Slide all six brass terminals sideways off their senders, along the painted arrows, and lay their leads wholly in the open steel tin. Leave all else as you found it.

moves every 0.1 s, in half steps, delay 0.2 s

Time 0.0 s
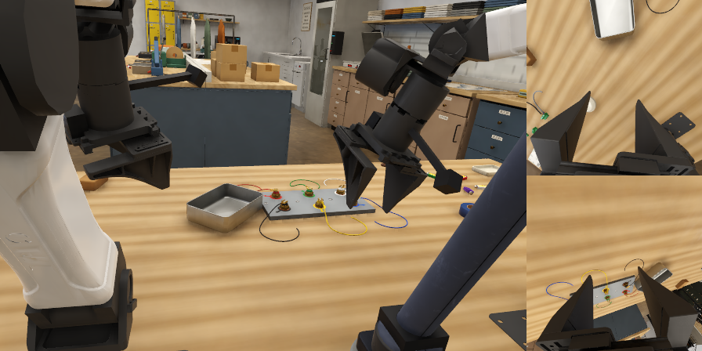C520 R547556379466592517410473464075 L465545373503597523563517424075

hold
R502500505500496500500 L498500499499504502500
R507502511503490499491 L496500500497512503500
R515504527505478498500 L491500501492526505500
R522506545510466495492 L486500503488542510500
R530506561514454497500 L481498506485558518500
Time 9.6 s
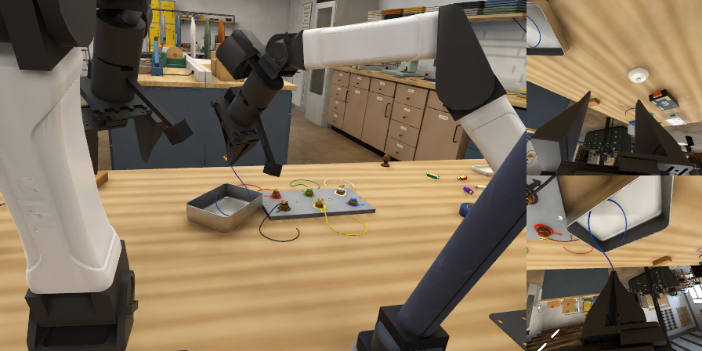C520 R489559425457577548422496437002 L451545378474593526430501429075

R498576506494500498500
R501562503
R502548501496500499520
R503534499
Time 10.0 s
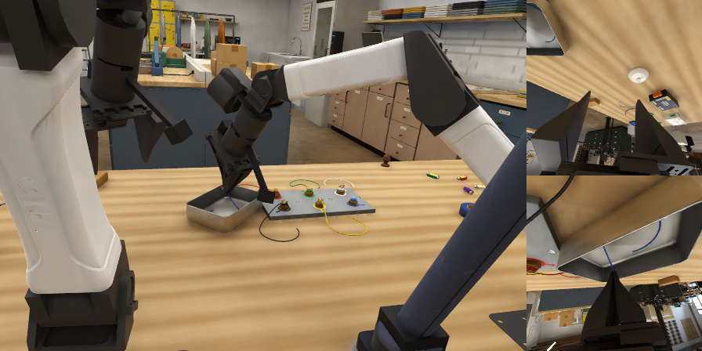C520 R487574426461581544422496437002 L451545378474593526430501429075

hold
R503516499
hold
hold
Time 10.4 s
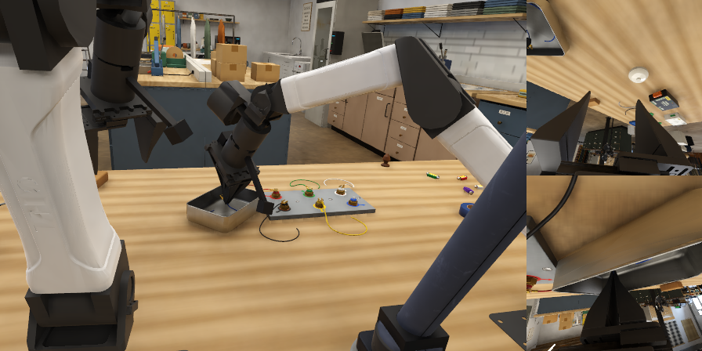C520 R487578426460581543423496437002 L451545378474593526430501429075

hold
hold
hold
R503500499
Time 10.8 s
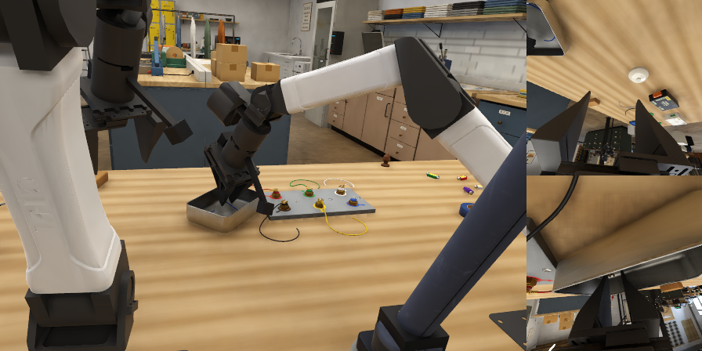C520 R487579426461581543423496437022 L451545378474593526430501429075

R505484498
R508452495
R514420492498496499500
R527402497499484502500
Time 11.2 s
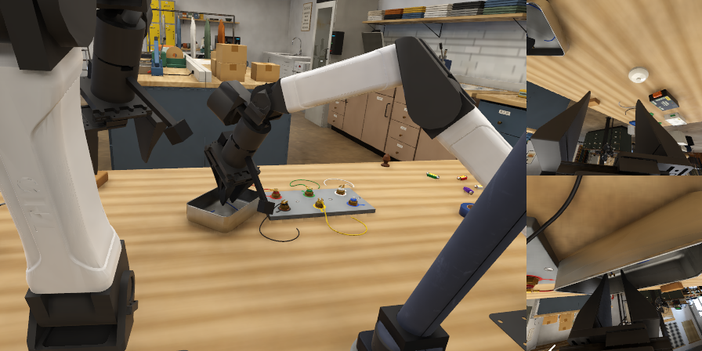C520 R488578426461582543423496437022 L451545378474593526430501429075

R539404500501470503503
R547428505501462503500
R555458508499456502500
R559484507498454499500
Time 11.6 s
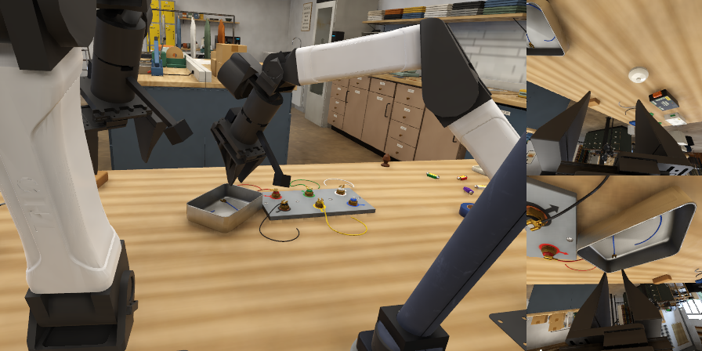C520 R493564425457582537430496429025 L451545378474593526430501429075

R559498507498454499500
R557500507500454500500
R557498509500454500503
R556498510500454500500
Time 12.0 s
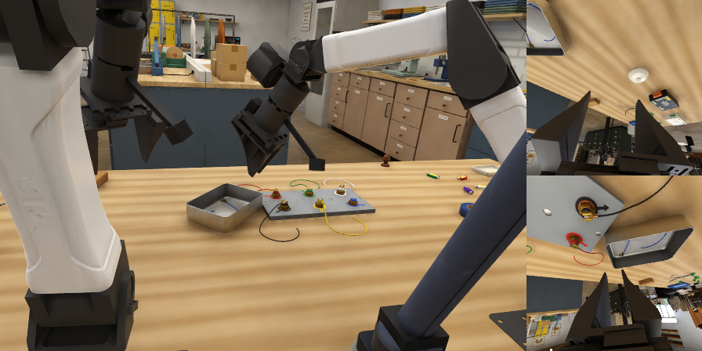C520 R503562427450583524451495413025 L451545378474593526430501429075

R553500514500456500500
R543512516500460500500
R530520518500468500500
R513528518500480500500
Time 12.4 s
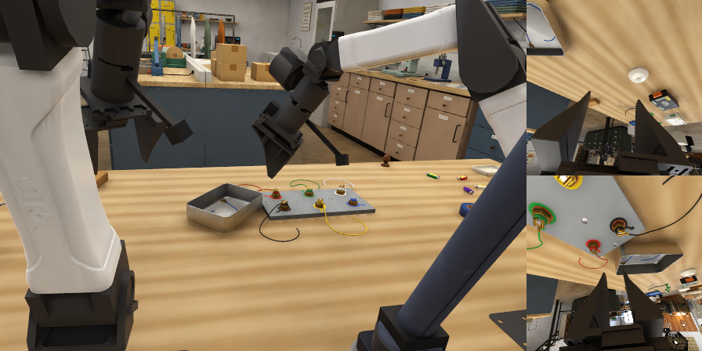C520 R512562429446583510476496403028 L451545378474593526430501429075

R499534519498488499500
R492532516
R490526515498498499500
R494516511
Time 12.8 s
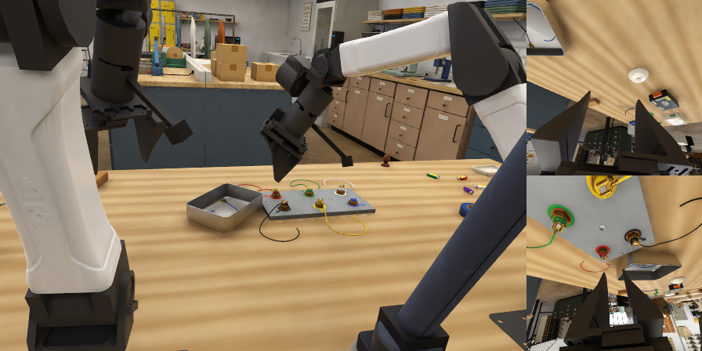C520 R514566432445583503488496401028 L451545378474593526430501429075

hold
hold
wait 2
R497510507
R495518513498500499500
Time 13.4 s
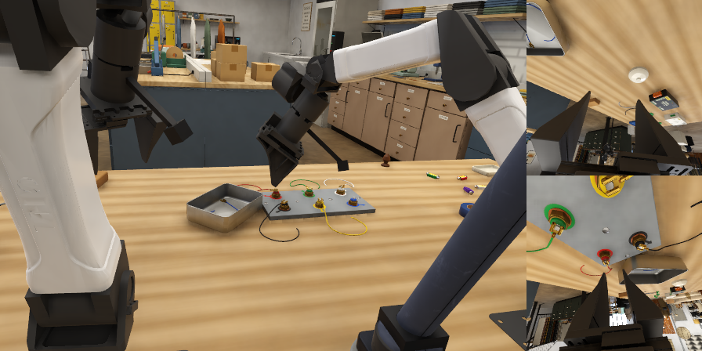C520 R513569433445584503488495401028 L451545378474593526430501429075

R492524514
R488524515
R489524513500498500500
R490522515
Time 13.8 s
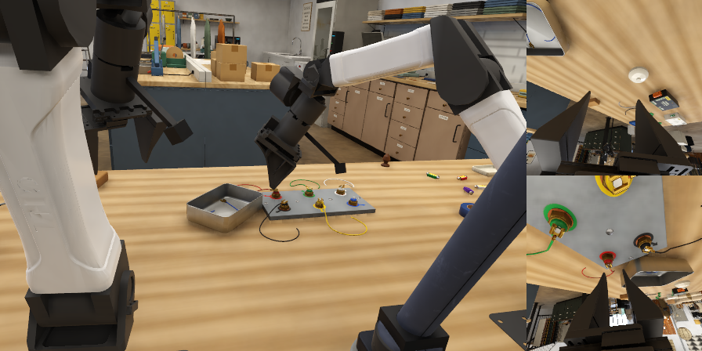C520 R512571434446584502488495401028 L451545378474593526430501429075

R491516512
hold
R496504505
R497502503499500502472
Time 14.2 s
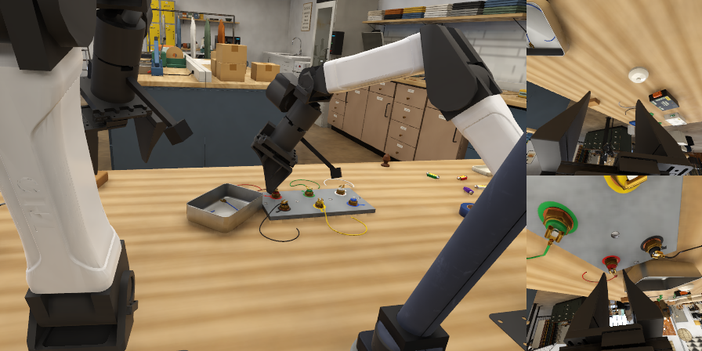C520 R510575436446584502488495401028 L451545378474593526430501429075

hold
hold
R499504504502500501500
hold
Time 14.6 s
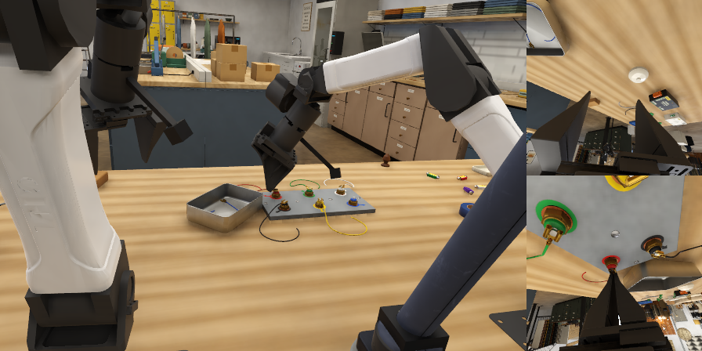C520 R510574436446584502488494401002 L451545378474593526430501429075

hold
R477494504503496510500
R452484503508492518500
R435474507512490526500
R415464509513486533500
R403458508517482541500
R390450508517480545500
R381444508520478548500
R388442507521480546500
R433456502
hold
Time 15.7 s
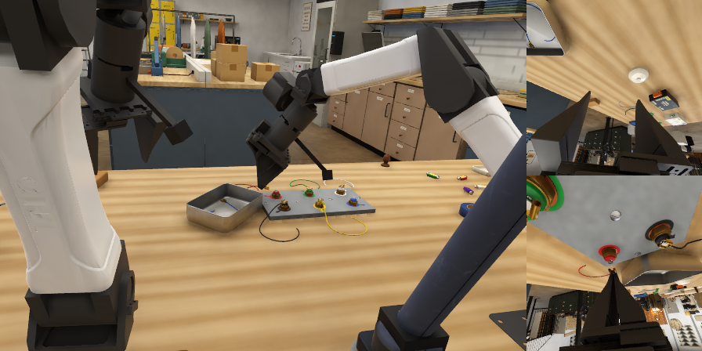C520 R501572436436577501494497400002 L451545378474593526430500429075

hold
hold
R494480504502504505500
R499468502500510504500
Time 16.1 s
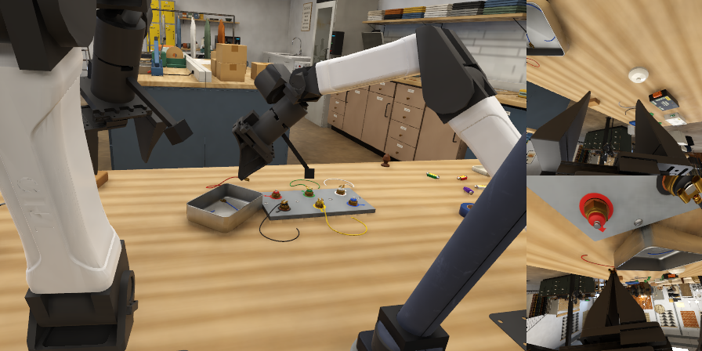C520 R494568436429570502499501400002 L451545378474593526430500429075

R510450502499524502500
R516430497497538501500
R523410491497552501500
R523396483496562500500
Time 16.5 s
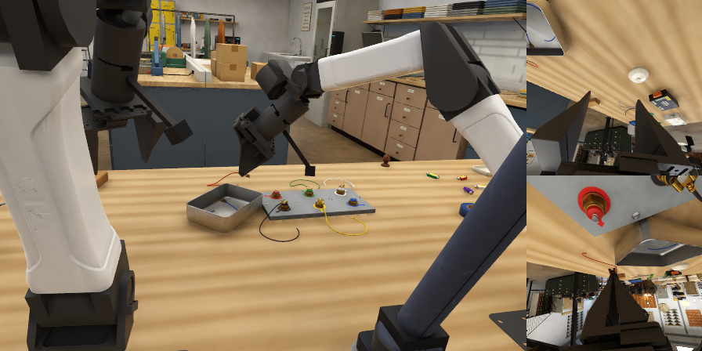C520 R494565435429570505493501400002 L451545378474593526430500429075

R521396472496570500500
R515406461495572502500
R505422446499574504500
R496438437500574504500
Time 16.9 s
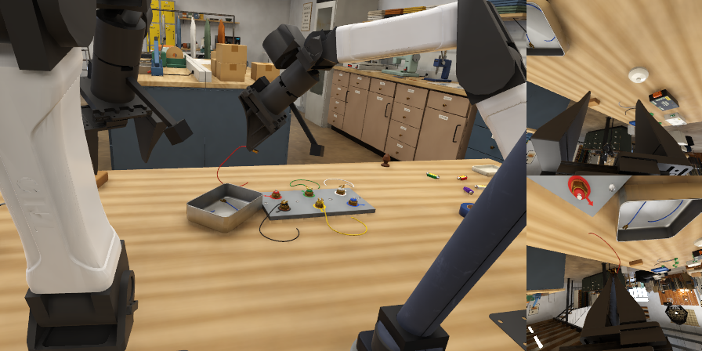C520 R498549433434570528460499408002 L451545378474593526430500429075

R483454425504572506500
R472466417508570507500
R465474416511562506500
R463482424512552507500
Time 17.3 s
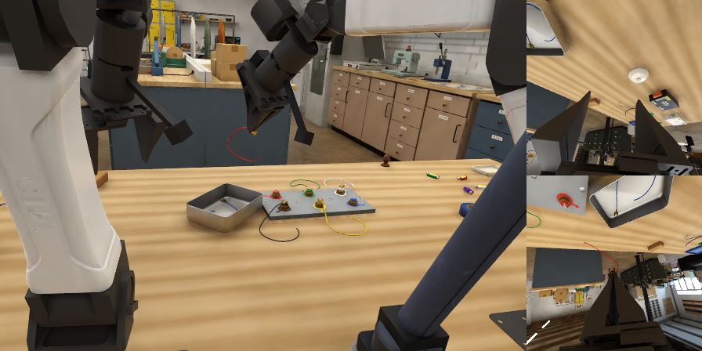C520 R497538423451569553425497434002 L451545378474593526430500429075

R471492442509538505500
R481502459506526502500
R490504475
hold
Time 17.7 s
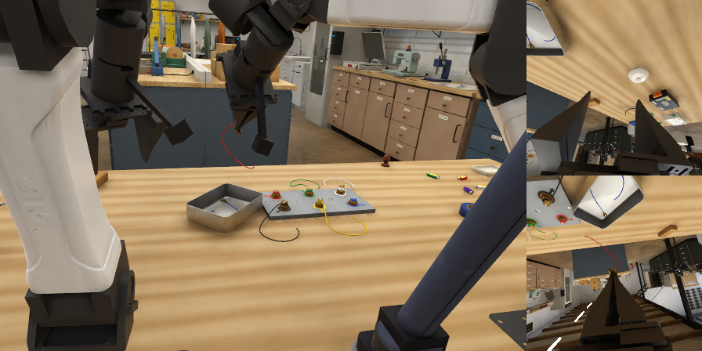C520 R491535411468564570408497462002 L451545378474593526430500429075

hold
R498502499
hold
hold
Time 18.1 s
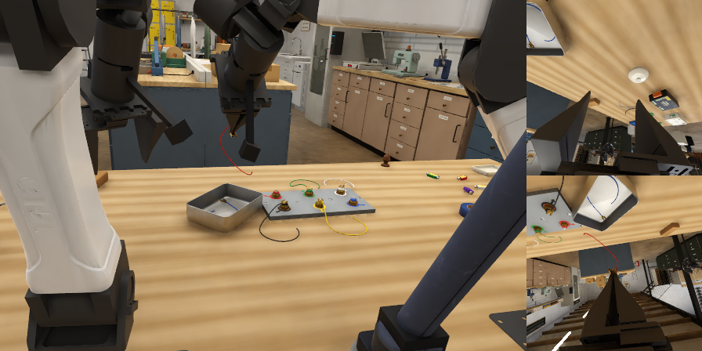C520 R490535407472563572406497466002 L451545378474593526430500429075

hold
hold
hold
R501504503
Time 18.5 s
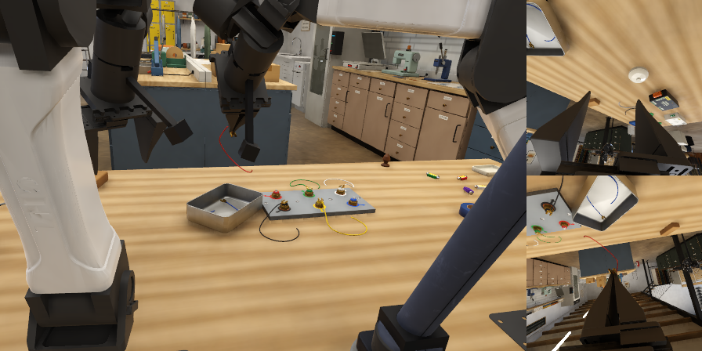C520 R490535407472563572406497466002 L451545378474593526430500429075

R501512503
R500524500496500499500
R501546503493500497500
R500564504489500496500
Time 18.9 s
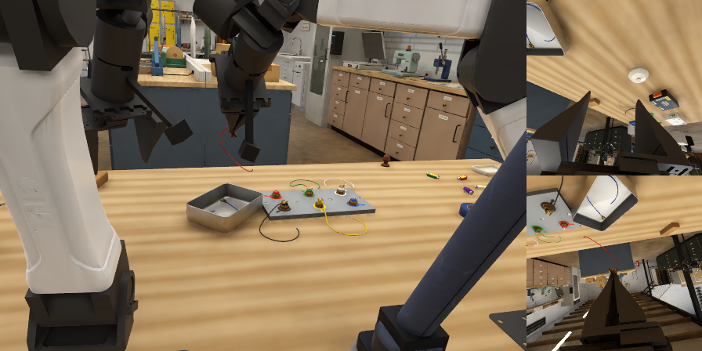C520 R490535408472563573406497467002 L451545378474593526430500429075

R497586507485500494500
R492602510481500495500
R485612511477500493500
R481614510476500491500
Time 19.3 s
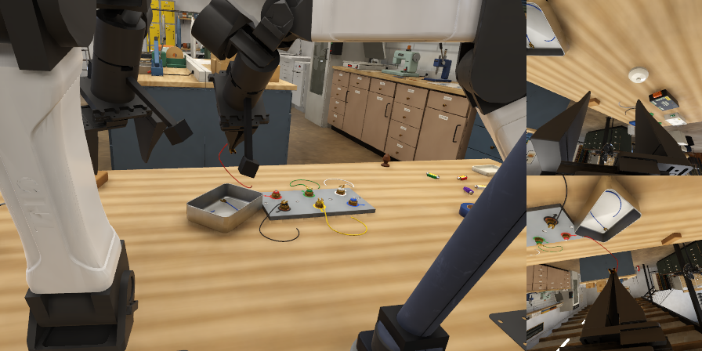C520 R490544408473568569406497466002 L451545378474593526430500429075

R481610510479500492500
R484602509485500494500
R491588507488500498500
R494576504
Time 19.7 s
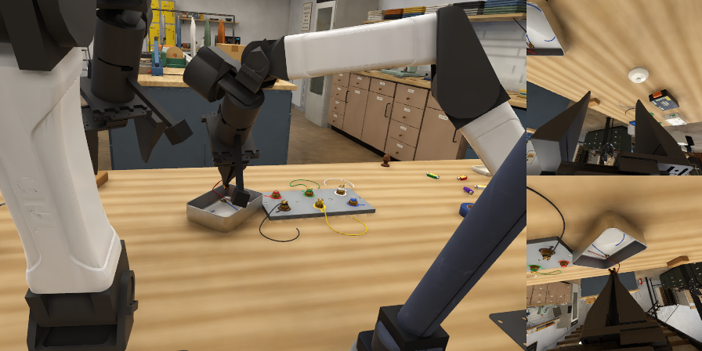C520 R488563409477577559406497467002 L451545378474593526430500429075

R499562502
R502548501496502499520
R503532503
hold
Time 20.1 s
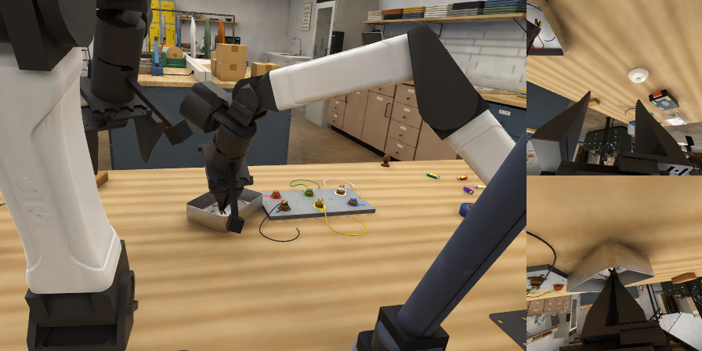C520 R486576410477580556406497466002 L451545378474593526430500429075

hold
hold
R500512500
hold
hold
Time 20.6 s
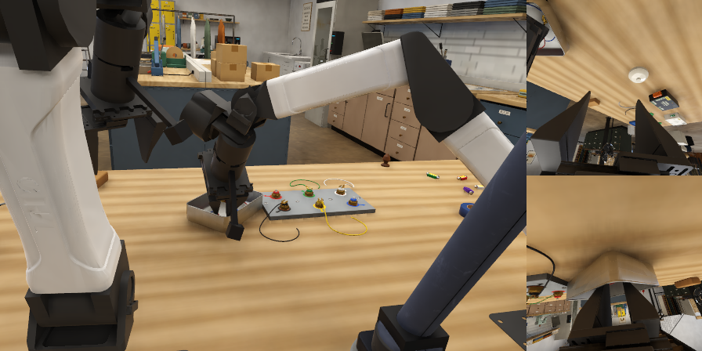C520 R487578410478581555406497467022 L451545378474593526430500429075

hold
R501496498
R503478497
R506444496
R510412495
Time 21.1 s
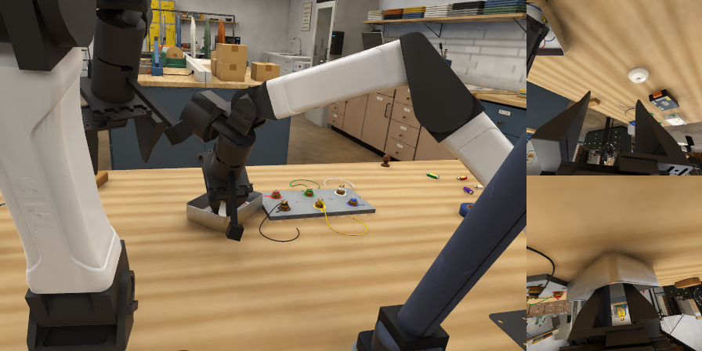C520 R486578410478581555406497467022 L451545378474593526430500429075

R533396508499498502500
R559402518497494503503
R588430540497492503500
R611464553494490500500
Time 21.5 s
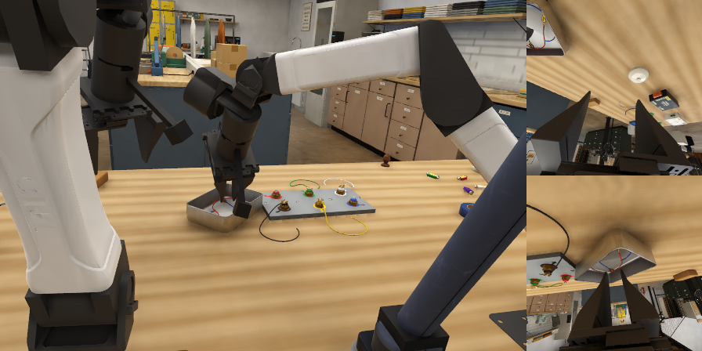C520 R490567410479582554406498466022 L451545378474593526430500429075

R623494559493488497500
R626506558493488497500
R624506558494488498500
R622502557494488498503
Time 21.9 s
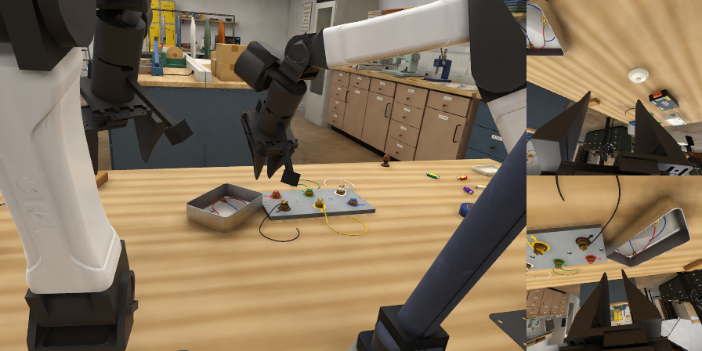C520 R509560420476583550408497461025 L451545378474593526430500429075

R617502559494488498500
R608508558494490500500
R578518555496492500500
R543528550498494499500
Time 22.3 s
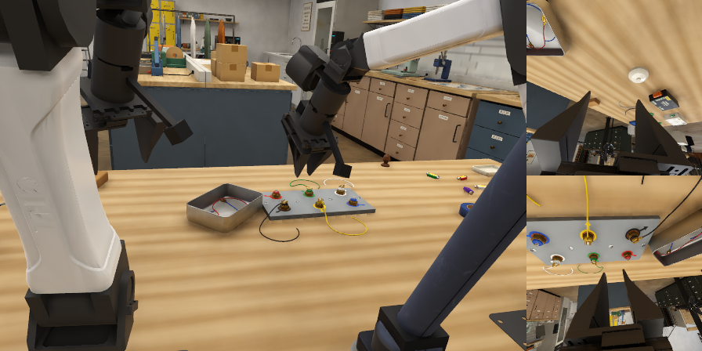C520 R529562430475586545411497455028 L451545378474593526430500429075

R514528542
R498532529
R490530522
R487522518
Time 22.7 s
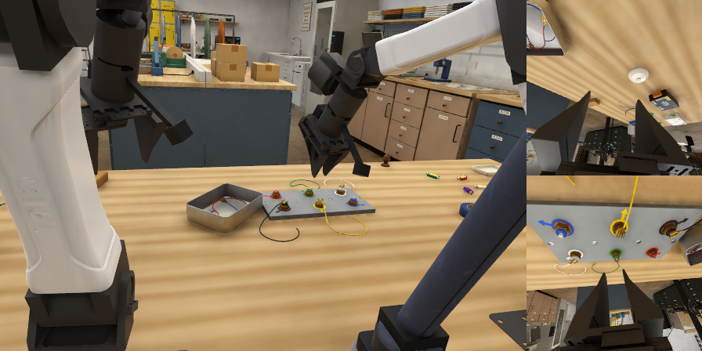C520 R536566438474586543412497453028 L451545378474593526430500429075

R489514511
R493506508
hold
hold
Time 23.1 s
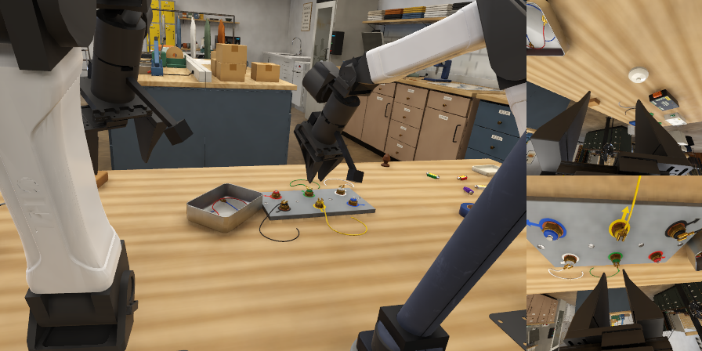C520 R535569440474587543412497453028 L451545378474593526430500429075

hold
R489508511499496502500
R483518517499494502500
R481524521
R484524520
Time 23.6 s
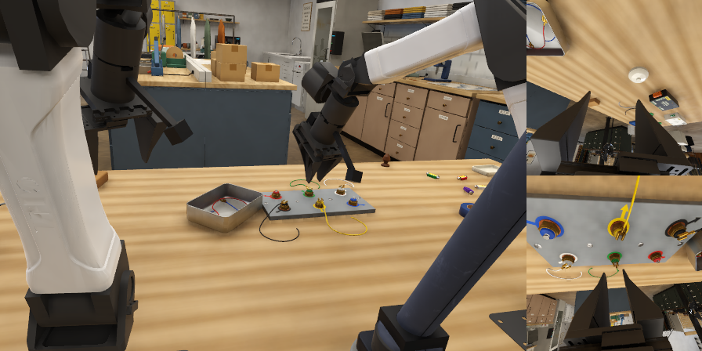C520 R534570441473587542412497452028 L451545378474593526430500429075

R486524520
R487522518
R491516514
hold
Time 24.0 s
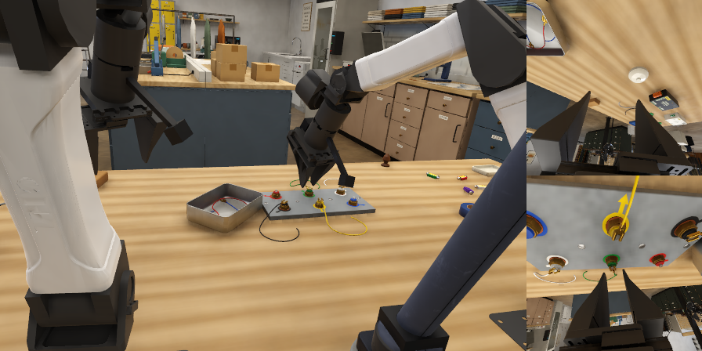C520 R532574444473587542413496451028 L451545378474593526430500429075

hold
R498502506500500500472
hold
hold
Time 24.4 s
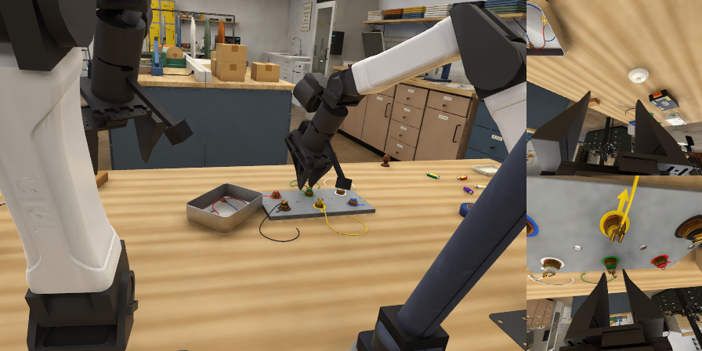C520 R531575445473587542413496451028 L451545378474593526430500429075

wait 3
R488492521508500507500
R477480538517502513500
R466470556523502517500
R456460571532504523500
R449452583537504527500
R442444596543504529500
R438436603546504532500
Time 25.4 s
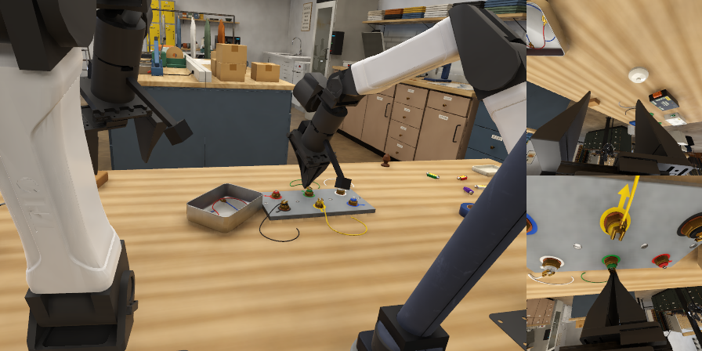C520 R531575446473586543412497452002 L451545378474593526430500429075

R437432604547506533500
R460442571534504524500
hold
hold
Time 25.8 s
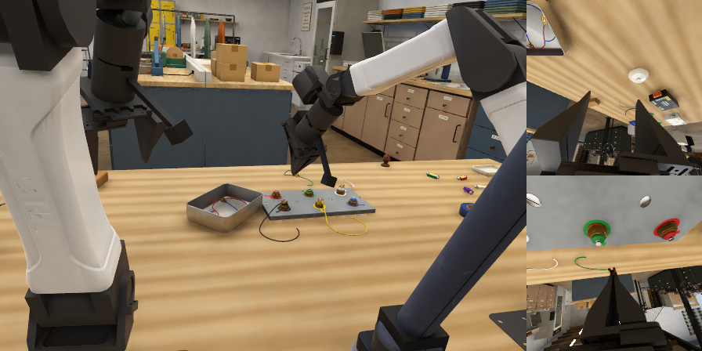C520 R524570456464574557412494452002 L451545378474593526430500429075

R498484512506502502500
R498486510
hold
hold
